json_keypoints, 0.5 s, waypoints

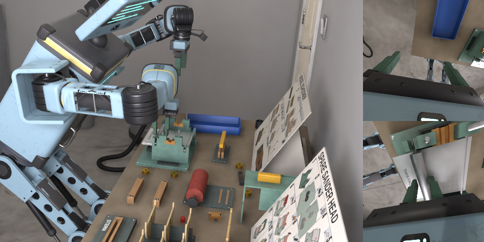R 385 -55 77, 1 -2 -100, 100 1 1, 29. L 386 281 211, 0 0 -100, 0 -100 0, 110. Base. Camera 713 -1554 752, -16 91 -38, 98 19 4
{"right": {"points": [384.8, -53.0, 197.0, 360.8, -55.5, 76.9, 410.0, -55.1, 77.1]}, "left": {"points": [385.4, 281.1, 331.2, 385.7, 215.9, 211.3, 385.6, 345.9, 211.1]}, "base": [0.0, 0.0, 0.000]}

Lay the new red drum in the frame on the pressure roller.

{"right": {"points": [415.6, -100.0, 273.7, 373.3, -102.9, 153.4, 459.6, -101.5, 154.0]}}
